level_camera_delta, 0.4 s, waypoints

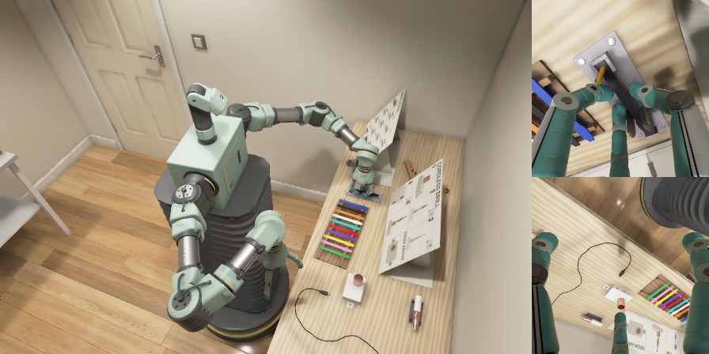R -51 1035 561, 0 100 0, 30 0 95, 142, tips 0 -82 147, 71 41 147, -71 41 147. L 333 1278 1074, 0 100 0, 40 0 91, 20, tips 0 21 147, 13 -10 146, -14 -10 146. Base. Camera 2101, -6 73 68, 100 8 0

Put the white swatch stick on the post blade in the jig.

R500500500500500500500 L500500500500500500507t500501499i504500501m495499501 B500500500
